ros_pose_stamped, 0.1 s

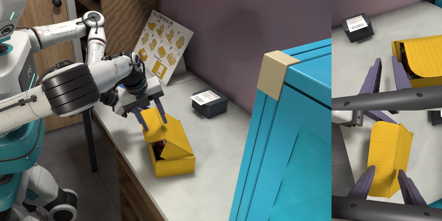R 509 -45 172, 33 15 -93, 94 2 34, 56. L 531 107 96, 84 2 -54, 2 -100 1, 26. Base. Camera 372 -853 780, 17 81 -56, 98 -19 2
right_pose: {position: {x: 0.5092, y: -0.0453, z: 0.1721}, orientation: {x: 0.679, y: 0.710, z: 0.172, w: 0.070}}
right_gripper: {position: 0.0560}
left_pose: {position: {x: 0.5307, y: 0.1070, z: 0.0963}, orientation: {x: -0.877, y: -0.012, z: -0.481, w: 0.002}}
left_gripper: {position: 0.0257}
base: {forward: 0.0000, left: 0.0000, turn_left: 0.000}

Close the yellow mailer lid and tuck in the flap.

right_pose: {position: {x: 0.5117, y: -0.0453, z: 0.1600}, orientation: {x: 0.679, y: 0.710, z: 0.173, w: 0.071}}
left_pose: {position: {x: 0.5362, y: 0.1055, z: 0.0805}, orientation: {x: -0.879, y: -0.008, z: -0.477, w: 0.004}}
